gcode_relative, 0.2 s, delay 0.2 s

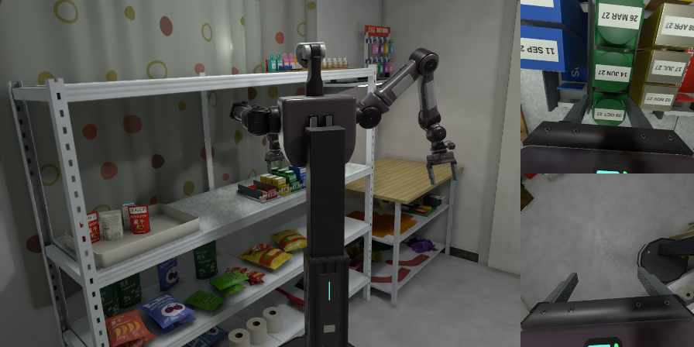R 72 -592 125, -29 -9 -95, -20 98 -4, 110. L 575 103 81, 0 1 -100, -56 83 0, 67. Base. Camera -1504 364 633, 96 -8 -26, -10 -99 -5

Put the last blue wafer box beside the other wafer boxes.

T2 G91 G1 X-0.5 Y0.6 Z17.5 A-3.2 B-2.1 C0.1 S67.1
